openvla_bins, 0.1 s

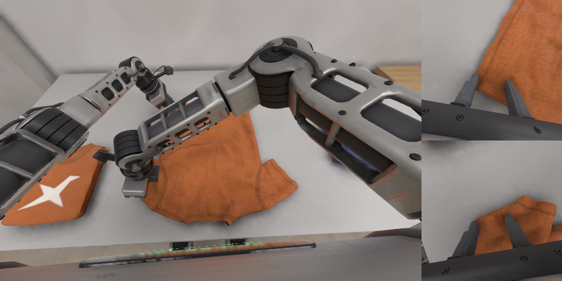R -199 134 463, -24 56 79, -3 -82 57, 46. L -153 -137 654, 43 41 80, 28 78 -55, 46. Base. Head -4 55. Camera 1274, 0 -57 -82

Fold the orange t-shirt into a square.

128 128 128 128 128 128 106 128 129 129 128 128 128 106 128 128 128 128 128
